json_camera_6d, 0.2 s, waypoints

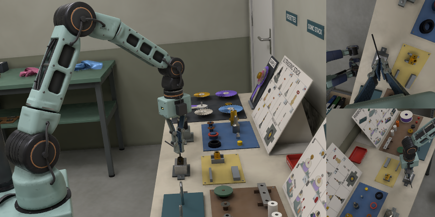R 53 132 1397, 10 95 31, 86 -24 46, 3. Base. Camera 646, -10 -94 -31
{"arm": {"position": [0.053, 0.132, 1.397], "rotation": [-0.505, -0.220, 0.835, 0.858, -0.239, 0.456], "gripper": 0.003}, "base": [0.000, 0.000, 0.000]}

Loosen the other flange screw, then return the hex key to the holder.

{"arm": {"position": [0.052, 0.133, 1.395], "rotation": [-0.854, -0.082, 0.513, 0.511, -0.310, 0.802], "gripper": 0.000}, "base": [0.000, 0.000, 0.000]}
